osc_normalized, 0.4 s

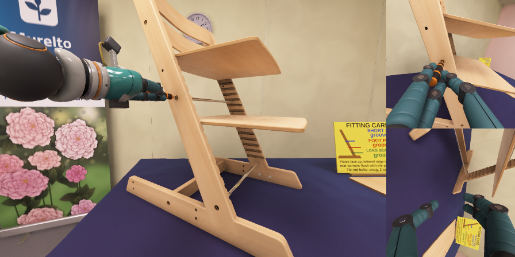R 485 -389 222, 83 25 -49, 47 15 87, 46, tips 0 -32 145, 12 31 147, -12 32 146. L 584 121 403, 90 -44 -2, -44 -89 13, 0, tips 0 -12 146, 12 -36 158, -12 -12 156. Base. Head 5 7. Camera 200 8 363, 99 9 -13, 9 -100 0

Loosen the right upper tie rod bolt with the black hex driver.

[0.000, 0.000, 0.000, 0.000, 0.000, 0.000, 0.27, 0.000, 0.000, 0.000, 0.000, 0.000, 0.000, 0.000, 0.000, 0.000, 0.028, -0.011, -0.009, 0.033, -0.024, -0.007, 1.00, 0.000, 0.000, 0.000, 0.000, 0.000, 0.000, 0.000, 0.001, 0.000, 0.000, 0.000, 0.000, 0.000, 0.000]
